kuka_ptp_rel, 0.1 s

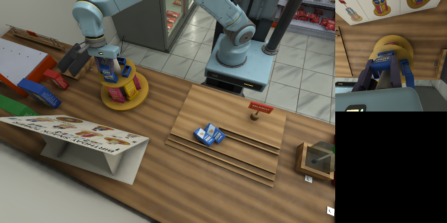R joints 45 37 -2 64 -2 79 96, 551 -421 1067, 37 6 -93, 15 -99 0, 38. Torso joints 458. Base. Camera 887 39 1604, -42 -25 -87, -40 92 -7

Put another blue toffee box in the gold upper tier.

PTP_REL {A1 -0.02, A2 0.02, A3 0.00, A4 0.04, A5 0.04, A6 -0.08, A7 0.02}
GRIP(0.0)
